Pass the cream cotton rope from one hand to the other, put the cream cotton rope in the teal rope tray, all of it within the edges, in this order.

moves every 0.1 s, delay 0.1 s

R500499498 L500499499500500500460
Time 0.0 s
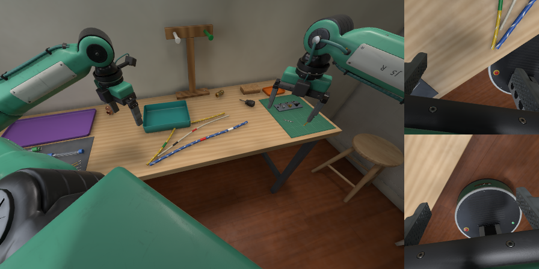C547 R572586347499600499583500445110e623543271 L440592351499600500584501445110e364569309

L505501501500501500460
L512504506500502500460
L521508511500503500460e511492521
L528512515500504500478e515488527
L534514520501505500500e519478532
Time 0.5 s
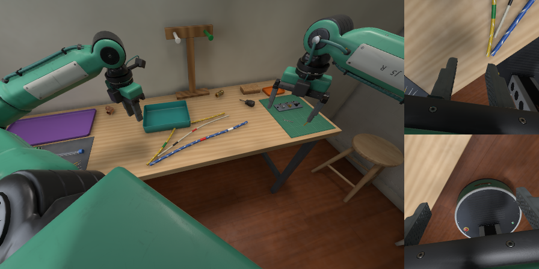C547 R572586347499600499584500445110e623543271 L447595355499600500581500442035e367567314

L540516523501506500500e524470536
L543517525501507500500e530462537
R501499499 L543518526501507499500e535456536
L543518526501507499500e540454534
L542518526501507499500e545460533
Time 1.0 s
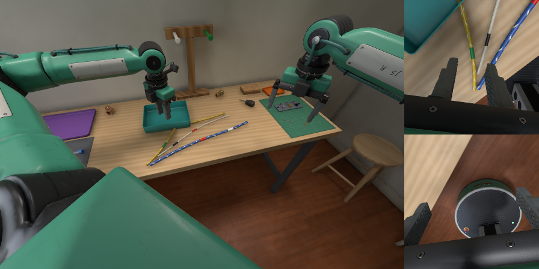C547 R572586347499600499584500445110e623543270 L470605368499600500574501433035e381549333

L542519525501507499500e550464531
R500499498 L543520525501506499500e555468529
L541523525501506499500e559471526
L539527523500507499500e562478524
L532530519501506499500e552491520
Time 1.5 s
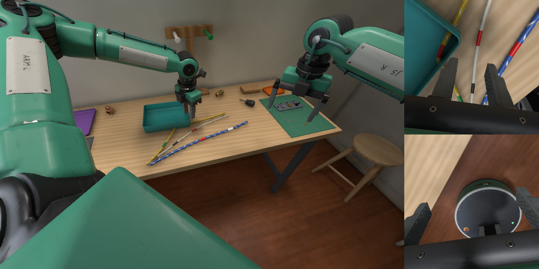C547 R572586347499600499584500445110e623543270 L492617383499600500565500424035e409529349

L523533513501504499500e538507517
L516530508501503499500e527514514
L512523505501503499500e520514511
L508514502
hold
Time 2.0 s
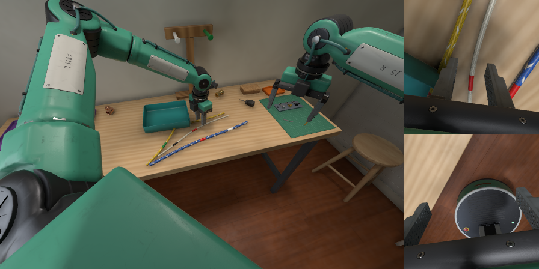C547 R571586347499600499584500445110e623543270 L503633389500600500559500419035e428530357

L501500499500500500500
hold
hold
L501500498
L501502497
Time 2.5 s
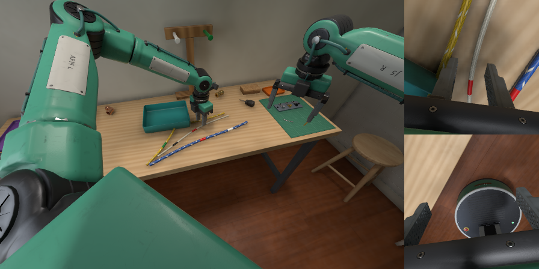C547 R571586347499600499584500445110e623543270 L503634389500600500559500420035e429531358

L502503496
L502503496
L502503496
L501504497
L500504498
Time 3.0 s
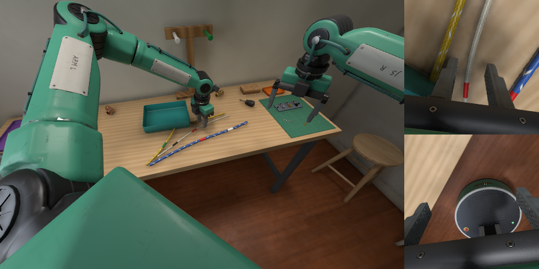C547 R571586347499600499584500445110e623543270 L504636388500600500559500420035e430532358

L500504499
L500504499
L500504499
L500505498
L500505498
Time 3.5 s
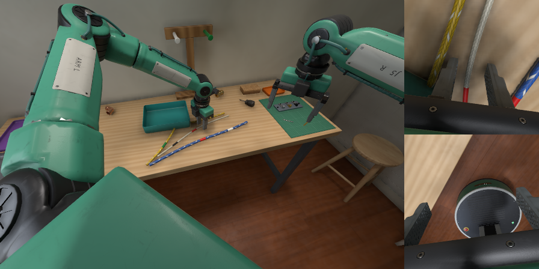C547 R571586347499600499584500445110e623543270 L504639388500600500559500420035e431533359

L500504499
L500499499
hold
hold
hold
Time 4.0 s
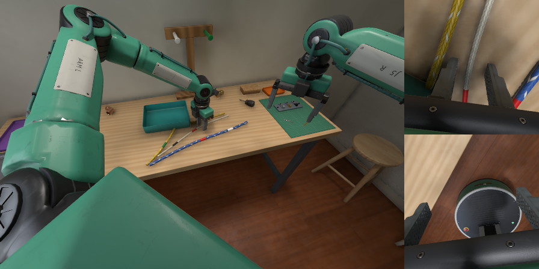C547 R571586347499600499584500445110e623543270 L504640388500600500559500420036e431534359

hold
hold
L500499499500500500465
hold
hold
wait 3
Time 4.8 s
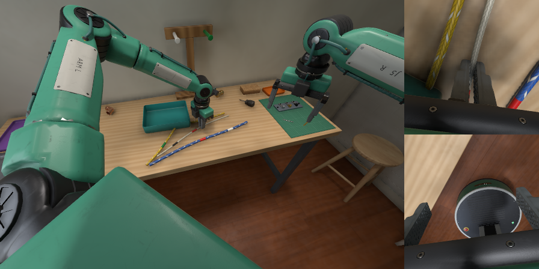C547 R571586347499600499584500445110e623543270 L504640388500600499559499420007e431534359

hold
hold
L501498498
hold
L500498498
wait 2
L501491498
L502483497501501500500
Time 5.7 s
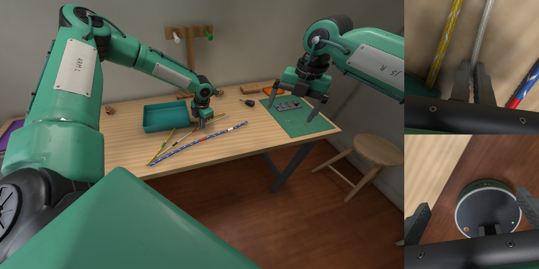C547 R571586347499600499584500445110e623543270 L504640387500600500559500420007e431533359

L502476496
L503470495500502500500
L504463493499503500500
L506461490500504500500
L513467480500508500500
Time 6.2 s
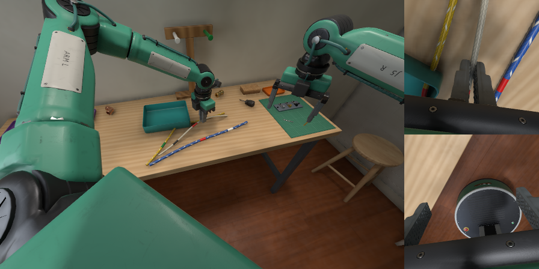C547 R571586347499600499584500445110e623543270 L505626385500600500557500418007e428527356

L519477470500513500500
L523489464500516501500
L524500462500517500500
L524509463500517500500
L521517467500516500500
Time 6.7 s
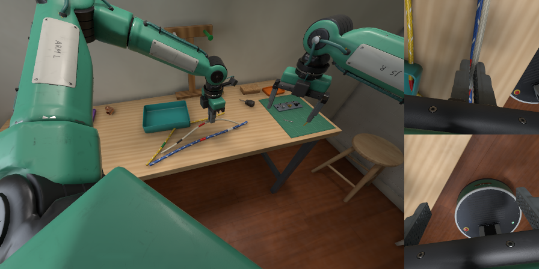C547 R571586347499600499584500445110e623543271 L515617370500600501535501406007e432520355

L515525475500511500500e522512509
L509530484500506500500
L504530491500504499500
L502527494500503499500
L502521495
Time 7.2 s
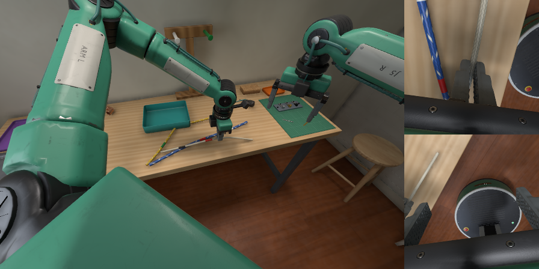C547 R571586347499600499584500445110e623543270 L522631359500600501517501401006e443525358

L502514497
L501507498
hold
hold
hold
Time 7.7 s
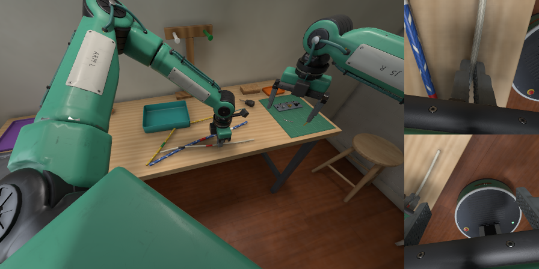C547 R571586347499600499584500445110e623543270 L523638357500600500515500401006e447528360

R500499498500500500460 L500500499500501500540
R500499499500500500460 L500501499500501500540
R500499499500500500460 L500501499500500500538
R500499498500500500462 L500498499
L499490499
L498480499
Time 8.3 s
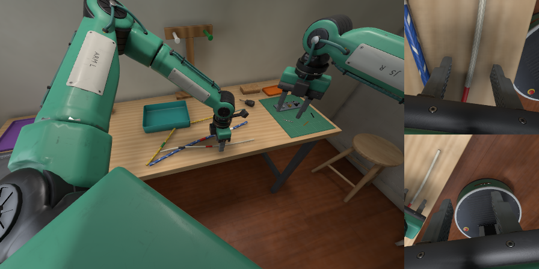C547 R571586347499600499584500445040e623543270 L523639357500600500515500401050e447529360

L497470499
L495463499
L488457500
R499500499 L481453502
R493503500501503500500 L472456503e460490486
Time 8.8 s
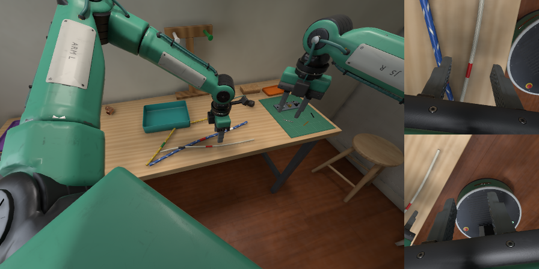C547 R571586347499600499584500445040e623543270 L519622358501600500515500401050e438521356

R486508501501506500500 L464461504e454498485
R478512503500509500500 L460465505
R472516504500512500500 L459467506
R466519505500514500500 L458468506
R463522505500516500500 L458469505
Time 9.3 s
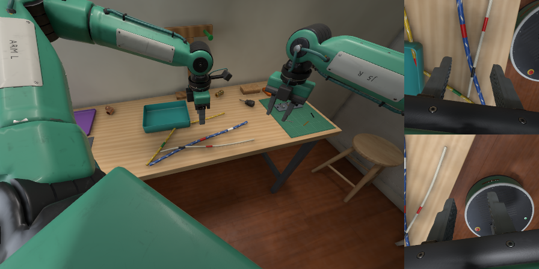C547 R562592349500600499575500434040e618546275 L500600361501600501514501401050e411519346

R461523505501517500500 L457469505
R460523505501517500500 L458469505e464521482
R460523505501517500500 L462472505499499501500
R460524506501517500500 L467476504
R461525506500516500500 L475481503
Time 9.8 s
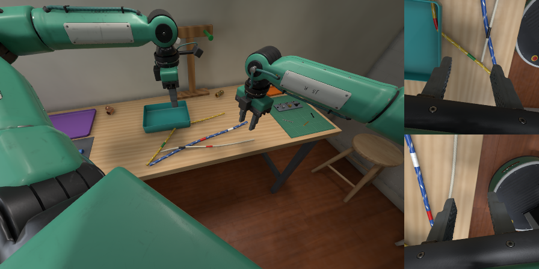C547 R541605353500600500550500414040e605551285 L478584365501600500515500401050e389529335

R462527505500516500500 L482486502
R465530504501516500500 L490493501
R468533504501515500500 L497497499
R476534503501512501500
R483531502501508501500
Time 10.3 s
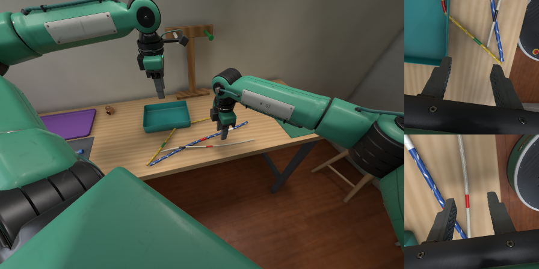C547 R520621356501600499522499402040e588560292 L469578366501600500515500401050e383533331

R489525501501506500500
R492518500501504500500
R496509499
hold
hold
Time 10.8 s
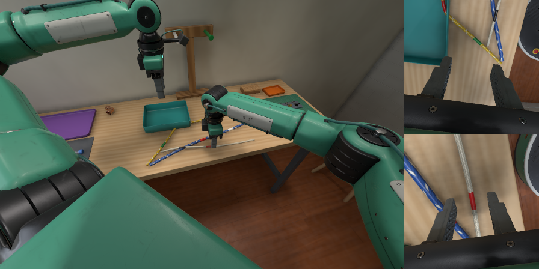C547 R514634357500600500511500401040e582567293 L469578366500600500515500401050e384533331

hold
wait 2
R501498498
hold
R500498498
hold
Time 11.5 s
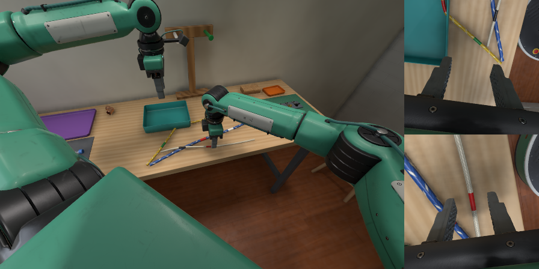C547 R514634357500600500512500401040e582567293 L469578366500600500515500401050e384533331

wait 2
R501500498
R501503499
R500505499500501500500
R500505499
R501504499
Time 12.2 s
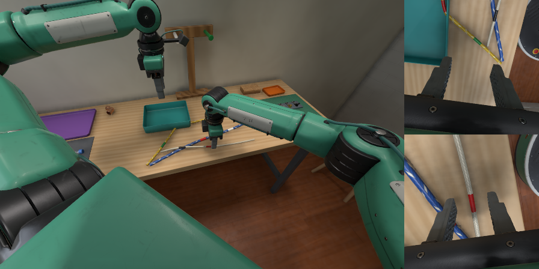C547 R514635357500600500511500401040e582567293 L469578366500600500515500401050e384533331

R501504499
R501504499
R500505499
R500505499
R500504498
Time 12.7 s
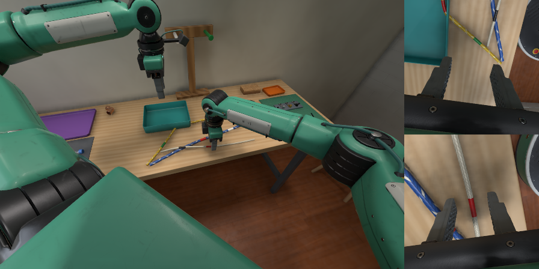C547 R514638357500600500511500401040e581569293 L469578366500600500515500401050e384533331

R500504498
R500505499
R500505499
R501504499
R501504499
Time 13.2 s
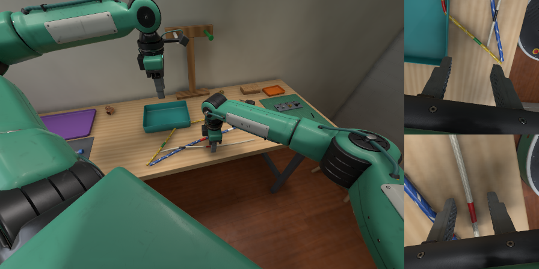C547 R514641357500600500511500401040e581571293 L469578366500600500515500401050e384533331

R500499499
hold
R501499499
hold
hold
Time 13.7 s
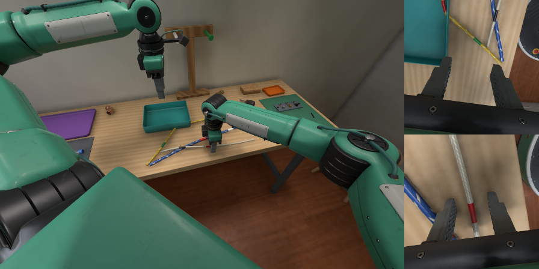C547 R514642357500600500511500401040e581571293 L469578366500600500515500401050e384533331

hold
R500499499500500500460
hold
R500499498
hold
hold
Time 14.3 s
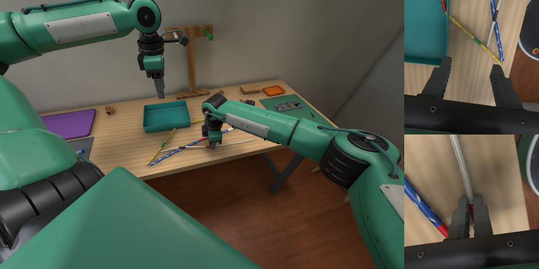C547 R514642357500600500511500401006e581571293 L469578366500600500515500401050e384533331

hold
R500490499 L502495497500500498510
R500479499500499501500 L505490496501500496500
R500469499500499502500 L507486495501499495500
R500463499500500502500 L509483493501499494500
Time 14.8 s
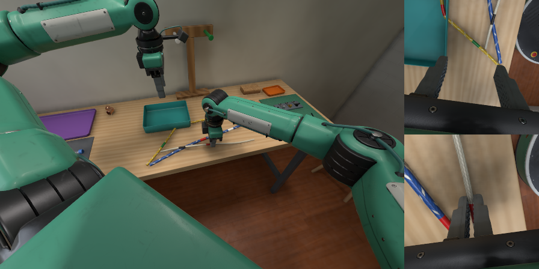C547 R514636357499600500512500401006e582569293 L471576365504600501515500401060e383533331

R500455499500500503500 L511479493502499492500
R498449499499499504500 L511477492502499490500
R498446500499499505500 L512476492502499490500
R499446502499499507500 L513477492502499490500
R499447504498498510500 L514479492502499490500
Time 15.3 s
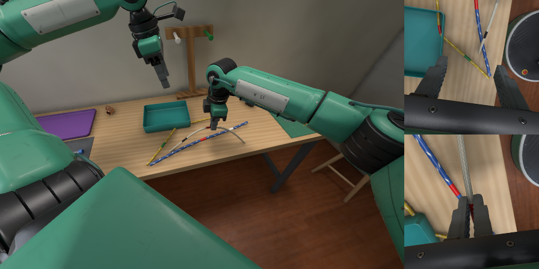C547 R513609358491600499513500401006e585557293 L477564362521598504517501402060e381534329

R497448505497497514500 L515482493502499490500
R496452505497497516500 L517491494501498491500
R496457506498497517500 L519501495501499491500
R497463506498498516500 L519509496502500493500
R497469505498498514500 L516513498501499495500
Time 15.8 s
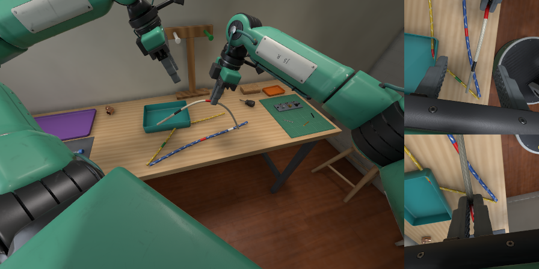C547 R512583362464593493518500402006e586551292 L486560359537593507519500402060e380535328

R498476503499498511500 L512512499501499496500
R498482502499498507500 L508508499501500497500
R499490500499499504500 L504503498
L501500498
hold
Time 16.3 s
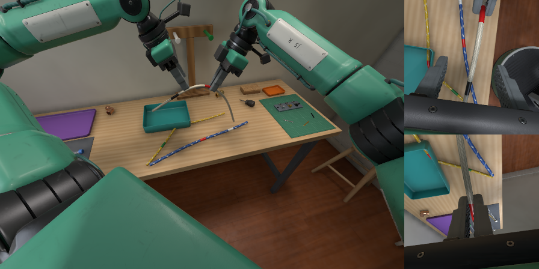C547 R511574364451587490521500402006e585550292 L490565359542591509520500402060e381536329

hold
hold
hold
hold
hold
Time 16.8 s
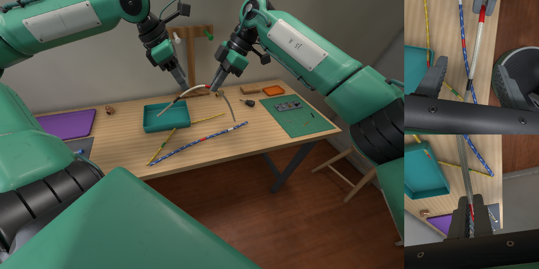C547 R511574364451587490521500402006e585551292 L490565359542591509520500402060e381536329

hold
hold
hold
hold
hold
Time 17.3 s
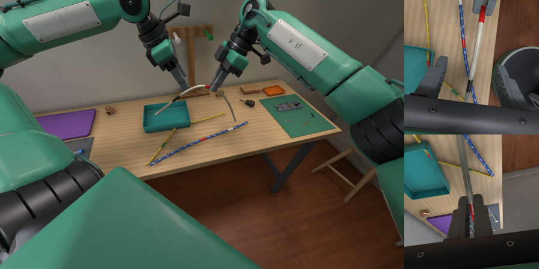C547 R511574364451587490521500402006e585551292 L490565359542591509520500402060e380536329

hold
hold
hold
hold
hold
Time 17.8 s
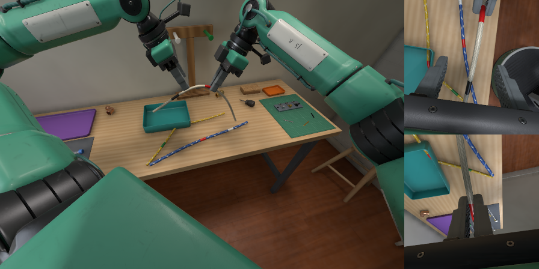C547 R511574364451587490521500402006e585551292 L490565359542591509520500402060e380536329

hold
hold
hold
hold
hold
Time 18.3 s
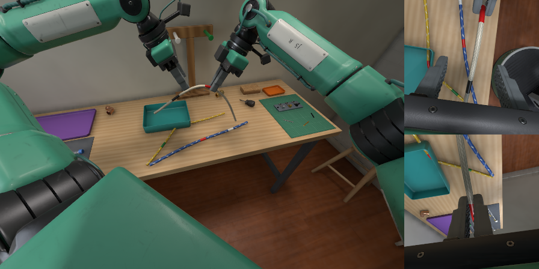C547 R511574364451587490521500402006e585551292 L490565359542591509520500402060e380536329

hold
hold
hold
hold
L502504498
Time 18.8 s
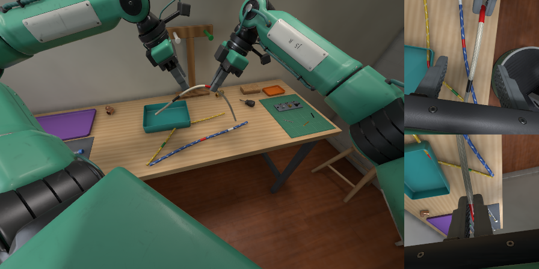C547 R511574364451587490521500402006e585551292 L490565359542591509520500402060e380536329

L505509498
L507513499
L508515499
L508513498e504503506
L506509498e504502505
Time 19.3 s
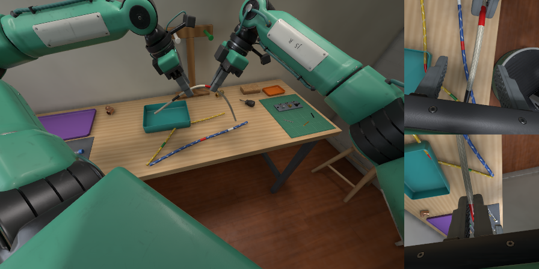C547 R511574364451587490521500402006e585551292 L494572359541591509520500402060e382535330

L503505498
hold
L500499498
hold
L500499499500500500460
L500499499500500500460
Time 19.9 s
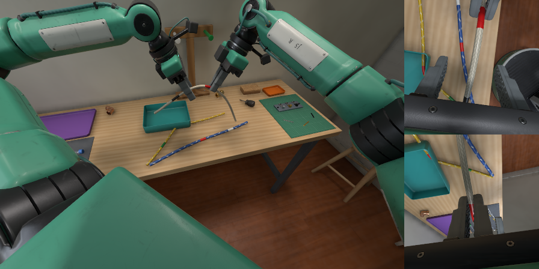C547 R511574364451587490521500402006e585551292 L495574359542591509520500402060e383536331

L500499498500500500460
L500499498500500500465
hold
hold
hold
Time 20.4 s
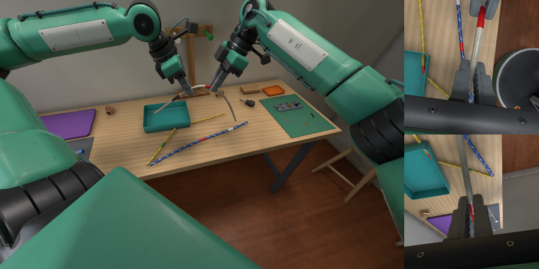C547 R511574364451587490521500402006e585551292 L495574359542591508520500402007e382536331

hold
R500499498501500500540
R500499498501500500540
R500499499500500500540
hold
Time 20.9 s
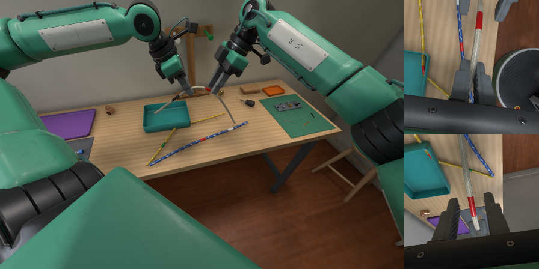C547 R511574364451587490521501402042e585551292 L495574359542591508520500402007e382536331

R500498498
hold
R504496498 L498498501501500501500
R509491497 L492497505501500504500
R516484495 L486496510502501508500
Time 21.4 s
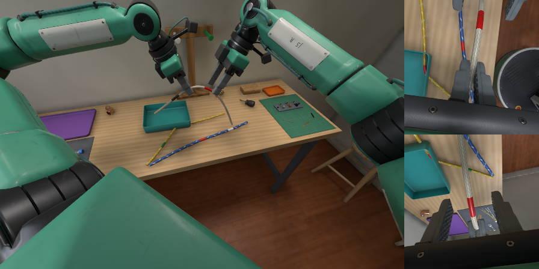C547 R512573364451587490521500402050e585550292 L494574360540591509520501402007e382536331

R522480493 L480495514503502511500
R530481489 L475493518503503514500
R537486483 L470492522504503517500
R541491478 L468492524505503518500
R542496475 L467491524505503518500
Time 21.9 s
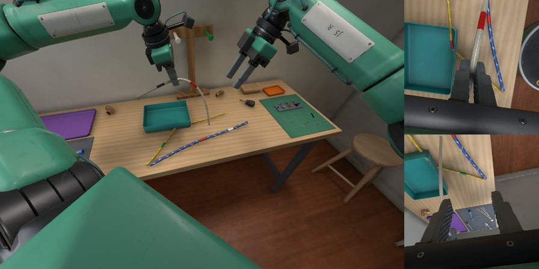C547 R528565358451587490520501402050e597547288 L480571371518598513514511402007e384531331

R539498475 L466491525505503518500e508488502
R534499478 L466491525505503519500e508489503
R527500482 L466491525505503519500
R521500486 L466491525505503518500
R514499490 L466493525505503518500
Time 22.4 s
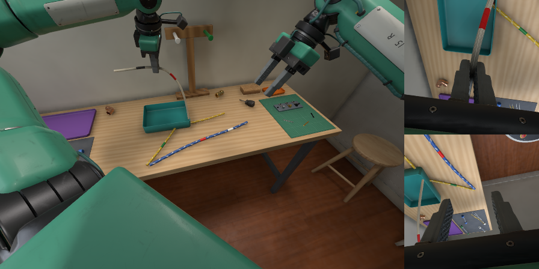C547 R546564347451587491520501402050e615551278 L462566385486597521502522402007e387525331

L466496526505503519500
R501499498 L470506523505503516500
L477521517504503512500
L488533511e499514507
L500539506501501500500
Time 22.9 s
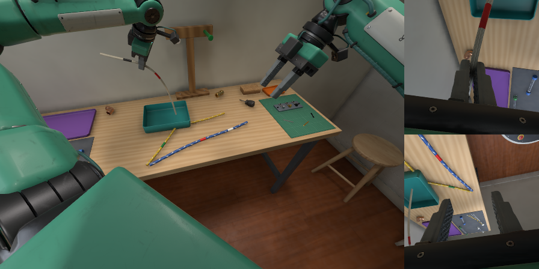C547 R548564346451587490521500402050e618551276 L447572398462588529491528404007e388523332

L511540506501500494500
L521538510501500490500
R501499498 L528537514501500487500
L532536516501500486500
L530535515501500486500
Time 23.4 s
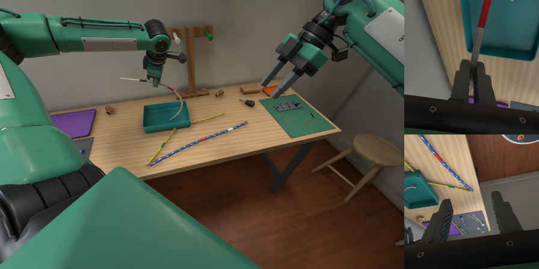C547 R548564346451587490521500402050e618551276 L456594404475592530495530405007e391529337

L525536513500501488500
L519538510499501490500
L515539507499500491500
L512538507499502492500e508516511
L509537507498506494500e510513511
